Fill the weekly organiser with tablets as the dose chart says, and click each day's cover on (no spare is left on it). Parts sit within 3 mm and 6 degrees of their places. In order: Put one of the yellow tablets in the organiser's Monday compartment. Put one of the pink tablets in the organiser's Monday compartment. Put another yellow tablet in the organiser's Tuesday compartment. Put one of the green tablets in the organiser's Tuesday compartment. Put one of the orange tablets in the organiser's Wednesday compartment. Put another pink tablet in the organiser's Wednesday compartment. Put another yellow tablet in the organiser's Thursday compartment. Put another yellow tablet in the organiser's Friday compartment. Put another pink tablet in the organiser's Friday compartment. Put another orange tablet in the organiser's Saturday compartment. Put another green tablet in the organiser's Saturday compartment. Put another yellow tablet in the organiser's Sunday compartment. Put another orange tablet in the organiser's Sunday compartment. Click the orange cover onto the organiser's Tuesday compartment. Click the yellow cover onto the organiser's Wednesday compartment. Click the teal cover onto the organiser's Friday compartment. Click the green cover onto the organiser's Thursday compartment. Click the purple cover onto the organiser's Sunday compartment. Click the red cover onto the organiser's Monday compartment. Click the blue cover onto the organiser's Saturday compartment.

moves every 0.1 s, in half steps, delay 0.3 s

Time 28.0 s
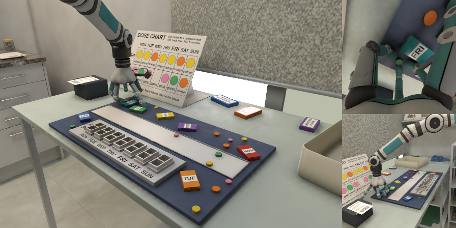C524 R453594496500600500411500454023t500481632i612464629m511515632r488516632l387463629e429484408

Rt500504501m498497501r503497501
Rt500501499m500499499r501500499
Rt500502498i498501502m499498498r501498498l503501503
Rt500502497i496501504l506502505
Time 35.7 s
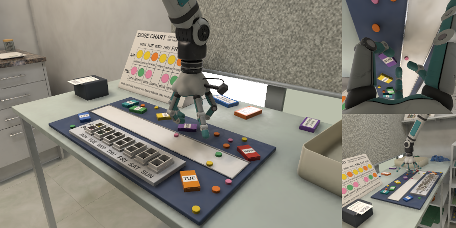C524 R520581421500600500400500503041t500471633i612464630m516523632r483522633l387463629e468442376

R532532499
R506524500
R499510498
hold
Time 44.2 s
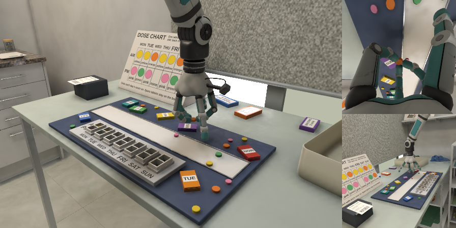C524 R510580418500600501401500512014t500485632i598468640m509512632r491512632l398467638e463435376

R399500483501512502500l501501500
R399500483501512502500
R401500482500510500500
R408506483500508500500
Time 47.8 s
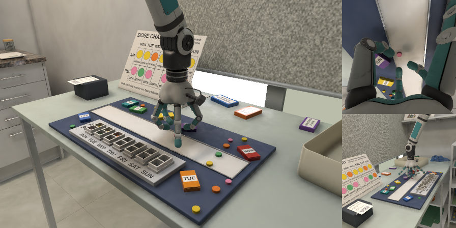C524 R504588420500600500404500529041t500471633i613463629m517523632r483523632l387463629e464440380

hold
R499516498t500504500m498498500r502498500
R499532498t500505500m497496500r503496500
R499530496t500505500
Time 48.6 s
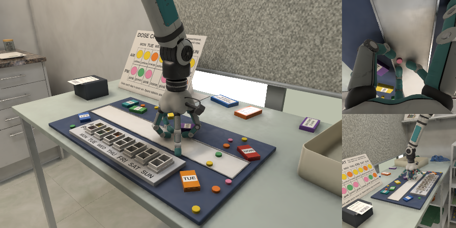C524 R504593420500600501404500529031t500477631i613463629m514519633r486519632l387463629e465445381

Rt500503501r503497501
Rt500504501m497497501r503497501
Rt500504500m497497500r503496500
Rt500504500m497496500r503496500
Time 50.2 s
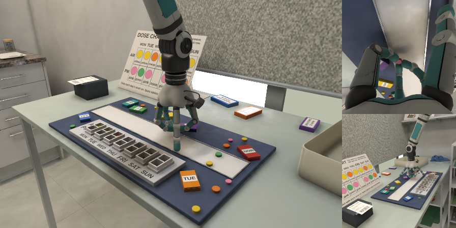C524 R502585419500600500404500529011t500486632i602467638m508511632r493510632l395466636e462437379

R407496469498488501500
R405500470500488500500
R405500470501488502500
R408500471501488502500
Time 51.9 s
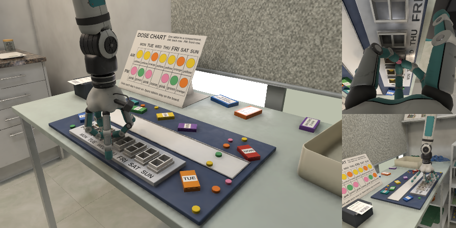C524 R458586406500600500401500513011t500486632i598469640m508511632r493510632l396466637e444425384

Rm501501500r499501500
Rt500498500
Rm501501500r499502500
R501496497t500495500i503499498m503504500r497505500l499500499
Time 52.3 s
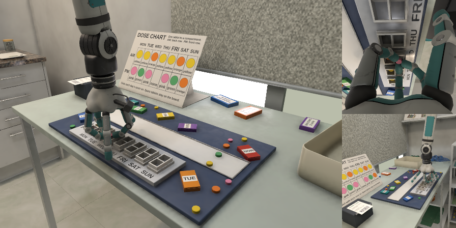C524 R458586406500600500401500513012t500485632i598469640m508511632r492511632l396466637e444425384

R502490499t500492500i509497494m505507500r494508500l495499496
R504480509t500489500i510497493m507510500r493509500l494498494
R510470526500504500500i509497493r494508500l494498494
R523476555500518500500i507497494m504505501r496505501
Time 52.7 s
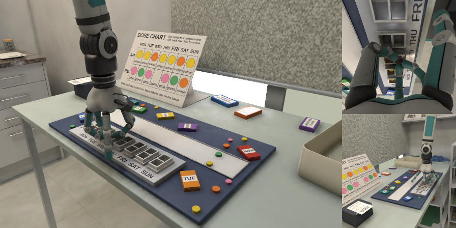C524 R458585406500600500401500513022t500480632i601468638m511515632r489515632l394466636e444424383

R533486582500532500500l498499498
R539494597500546500500i503499497l495499495
R541498602500554500500
R543498601501556502500i501500499
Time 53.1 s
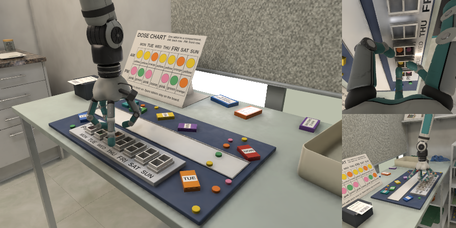C524 R462581418500600500403500526040t500472632i611464631m516522633r483523632l392465634e442424384

R542498600503556501500
R540498600502558499500
R540498600502558499500
R541498602502556499500
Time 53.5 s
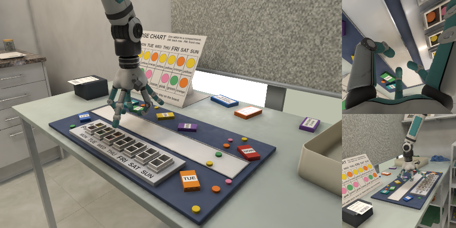C524 R472581441500600500423500563040t500472632i612464629m516522633r483523633l392465633e444434391

R540498600502554499500
R536508589502542499500
R533518575502528499500
R524526551502514499500
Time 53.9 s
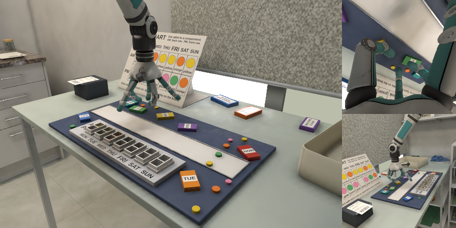C524 R481581464500600499457500590040t500472632i612464629m516522633r483523633l392465633e446450397

R510530522
R501524504
hold
R499498498502500499500
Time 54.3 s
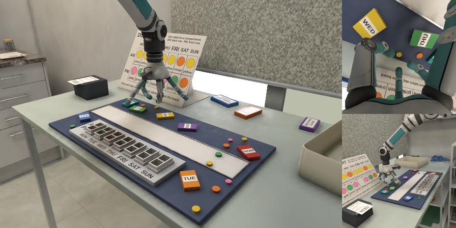C524 R486587476499600499469501595040t500472632i612464629m516522633r483523633l392465633e447467401

hold
R501498497
hold
hold
R516502485
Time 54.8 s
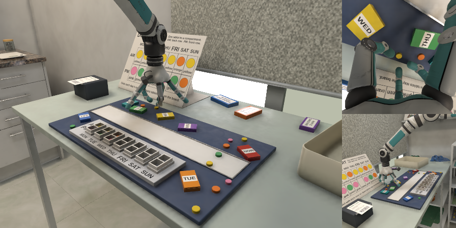C524 R486588476500600500469500595040t500472632i612464629m516522633r483523633l392465633e447468401

R529508474
R529516474
R519518482
R507512480
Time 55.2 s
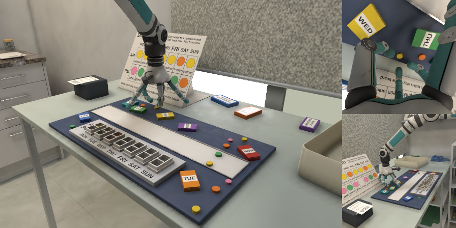C524 R488589475500600500469500595040t500472632i612464629m516522633r483523633l392465633e449468400

R498500477
R486488486m501501501
R478476504
R474476516
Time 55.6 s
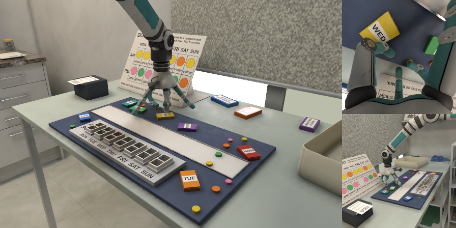C524 R491592471500600500469500595040t500472632i612464629m516522632r483523633l392465633e450468399

R474486516
R483492511
hold
hold
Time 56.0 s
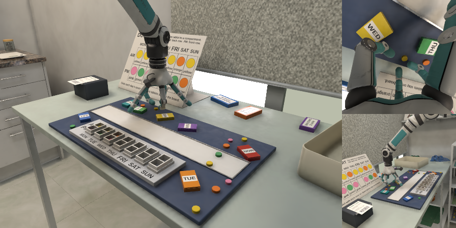C524 R487589472500600500469500595040t500472632i612464629m517523633r483523633l392465633e448465400

hold
hold
R499514498500486500500t500502500m499498500r501499500
R501530497500472500500t500505500m497496500r503496500
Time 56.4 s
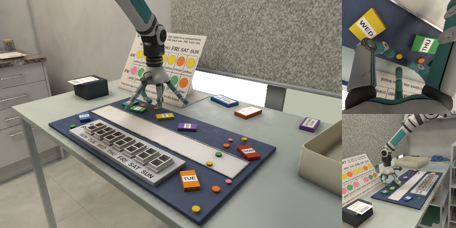C524 R485588473500600500469500595041t500472632i612464629m517523633r483523633l392465633e447465400

R500530496500480500500m497496500
R500518496t500504501m497496500r503496500
R499506498502498499500t500504501m497496500r503496500
R499504496t500504500m497496500r503496500
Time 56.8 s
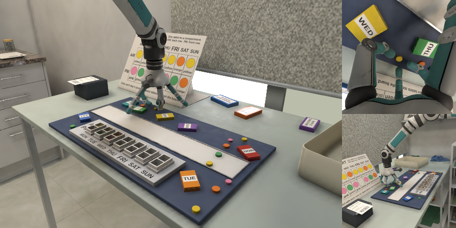C524 R486593473500600500457500590035t500475632i612464629m515521633r485521633l392465633e447470401

Rt500504500m497496500r503496500
Rt500504500m497496500r503496500
Rt500504501m497497501r503497501
Rt500504501m497497501r503497501
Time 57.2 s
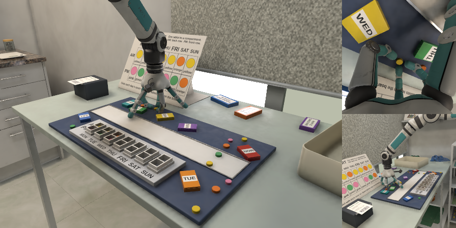C524 R486594474500600500456500590023t500480632i612464629m512516632r488516632l392465633e447470401

Rt500504501m497497501r502497501
Rt500499500m500500501r503496500
R500504494t500501499i499500501m500499499r500499499l496498496
Rt500502498i497501503m499498498r501499498l499499499
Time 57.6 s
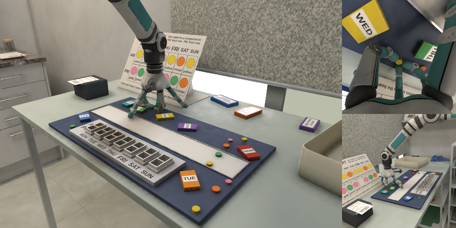C524 R486594474500600500456500590013t500485632i612464629m508512632r491512632l392465633e447470401

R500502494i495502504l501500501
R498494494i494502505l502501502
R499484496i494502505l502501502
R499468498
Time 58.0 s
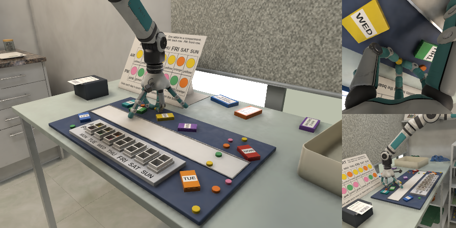C524 R486594474500600500456500590012t500486632i611464631m508511632r492511632l392465634e448470401

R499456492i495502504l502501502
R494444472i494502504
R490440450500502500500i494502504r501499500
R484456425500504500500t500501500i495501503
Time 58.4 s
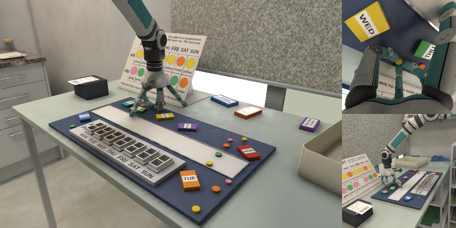C524 R485590473500600500456500590011t500486632i605466636m508511632r492511632l394466635e447464400

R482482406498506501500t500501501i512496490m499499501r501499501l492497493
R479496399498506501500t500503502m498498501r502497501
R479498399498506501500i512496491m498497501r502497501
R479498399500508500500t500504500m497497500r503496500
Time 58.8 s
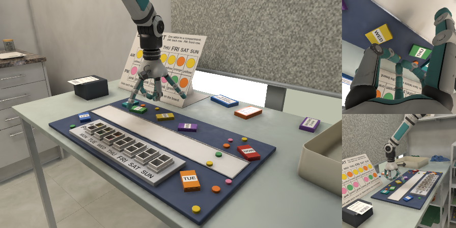C524 R483580461500600501458500591009t500488631i599468639m508510631r493510632l395466636e447445395

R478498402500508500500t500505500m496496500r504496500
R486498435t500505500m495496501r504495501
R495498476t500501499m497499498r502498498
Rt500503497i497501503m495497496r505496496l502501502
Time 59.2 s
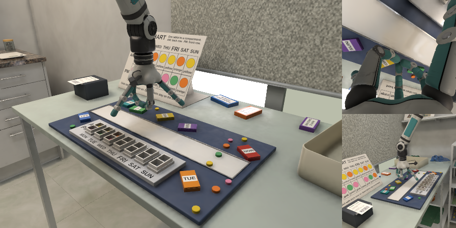C524 R478580439500600501463500593003t500492632i613463629m507507633r494507633l388464630e447432388

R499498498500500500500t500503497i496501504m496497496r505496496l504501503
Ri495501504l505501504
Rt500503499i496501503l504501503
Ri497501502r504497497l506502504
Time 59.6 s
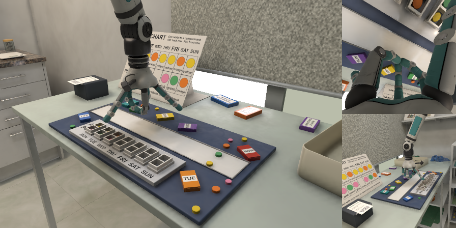C524 R477580434500600500464500593000t500494632i612464630m506505634r494506634l388464630e447431387

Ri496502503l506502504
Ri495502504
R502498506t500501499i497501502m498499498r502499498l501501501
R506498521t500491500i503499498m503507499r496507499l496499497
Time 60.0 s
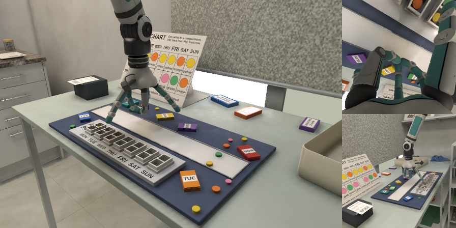C524 R477580433500600501464500593000t500494633i606465635m507505634r494505635l396466636e447431387

R509500541500496500500t500483500i508497493m508514501r491514499l493498495
R514500561500494500500t500481500i509497492m509515500r489516499l492497494
R518500576500492500500t500486500m508513499r492513499
R521500584500492500500l496499496
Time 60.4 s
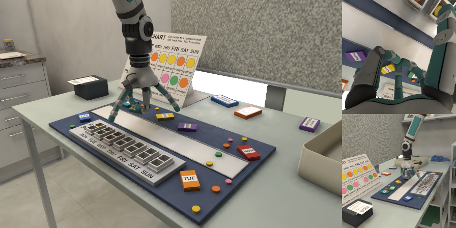C524 R478580439500600500463500593012t500486633i607465635m509510633r491510634l394466635e447434389

R523500588500492500500m502504499
R521500588500490500500
R520508580502492499500
R517522566502494499500
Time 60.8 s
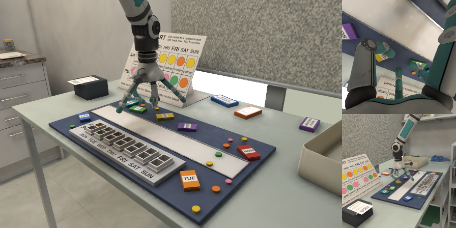C524 R483581457500600499458501591040t500472633i612463629m517523632r483523633l388464630e447445395

R511532545
R505532519l500500501
R501520502
R501506497
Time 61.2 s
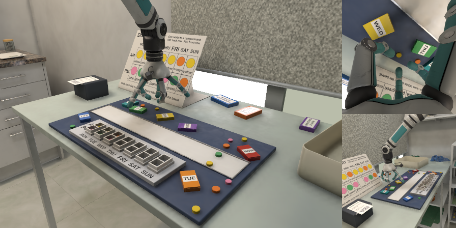C524 R486585473500600499453501588041t500472633i613463629m517523633r483523633l387464629e447462400

Rl501500500
hold
R499498496
hold
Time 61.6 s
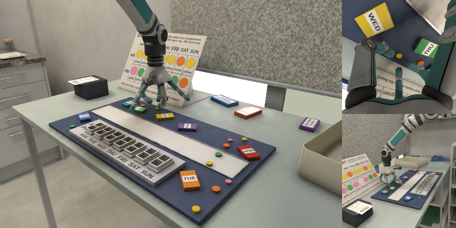C524 R487588473500600500453500588041t500472633i613463629m517523633r483523633l387464630e448465400

Rl498499498
Rl498499498
hold
R500508496t500504500m498497500r502497500l496499496
R500524496t500506500m497496500r503496500
R499530496501500502500m497496500r503496500
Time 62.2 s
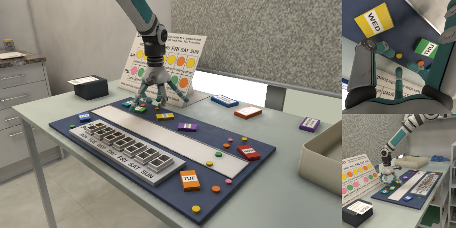C524 R486588473500600500453500588041t500472633i613463629m517523633r483523633l392465633e447465400

R499522496t500505500m497496500r503496500
R500512496t500504500m497496500r503496500
R499504496t500504500m497496500r503496500
R498504494t500504500m497496500r503496500
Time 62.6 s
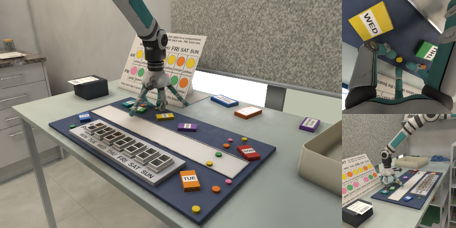C524 R486594473499600500453500588031t500477633i613463629m514519633r486520633l391465633e448470401

Rt500504500m497496500r503496500
Rt500504501m497496501r503496501
Rt500504501m498497501
Rt500504501m498497501r502497501
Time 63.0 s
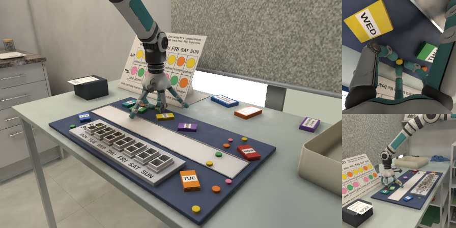C524 R486594473500600500453500588019t500483632i613463629m511515632r489515632l391465633e448470401

Rt500500499m500499499r500500499
Rt500501498i498501502m499498498r501498498l498499498
Ri497501503l501500501
Rt500502499i496501504l502501502
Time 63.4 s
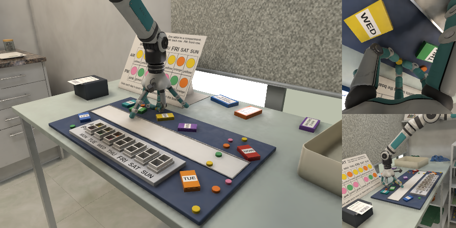C524 R486594473500600500453500588012t500487633i613463629m509512633r491512633l391465633e448470401

Ri495502504l502501502
R498498494i494502505l502501502
R499492496
R499486496i494502504
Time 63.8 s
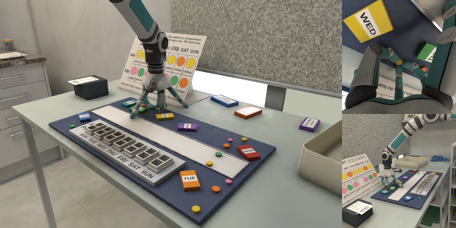C524 R486594473500600500453500588012t500486632i610464631m508512632r491512632l393465635e448470401

R500474496i494502504l501500501
R500462496i495501504
R496452484
R492442462i497501502
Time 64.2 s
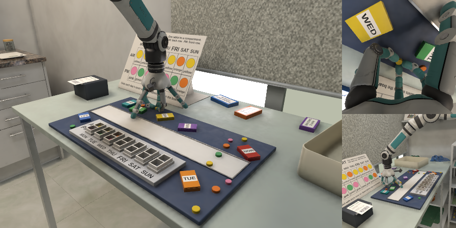C524 R486593473499600500453500588013t500486632i604466636m509512632r491512632l395466636e448468400

R487450437i496501503
R480472413
R478490402
R479496399
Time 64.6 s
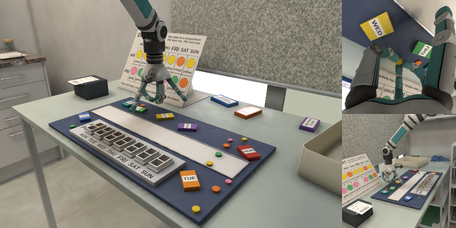C524 R485582468500600500453500588013t500486632i600467639m509512632r491512632l396466637e447451397

R480498401
R478500402
R477498400i501500499
R477498400
